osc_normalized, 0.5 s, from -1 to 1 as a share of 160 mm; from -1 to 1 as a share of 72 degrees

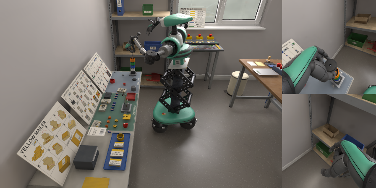R 480 -401 321, 30 24 -92, 62 -78 0, 43, tips 15 7 124, 15 86 126, 6 44 74, -10 40 66, -21 39 60. L 467 165 283, -11 -38 -92, -96 29 0, 28, tips 15 -18 124, 15 -78 125, 7 -44 69, -10 -41 61, -21 -40 55. Base. Camera -272 1862 942, 30 -78 -55, -94 -35 -1

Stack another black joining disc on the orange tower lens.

[0.000, 0.000, 0.000, 0.000, 0.000, 0.000, 0.12, 0.000, 0.000, 0.000, 0.000, 0.000, 0.000, 0.000, 0.000, 0.000, 0.000, 0.000, 0.000, 0.000, 0.000, 0.000, 0.000, -0.006, -0.237, 0.012, 0.019, 0.000, 0.72, 0.000, 0.000, 0.000, 0.000, 0.000, 0.000, 0.000, 0.000, 0.000, 0.000, 0.000, 0.000, 0.000, 0.000, 0.000, 0.000, 0.000, 0.000]
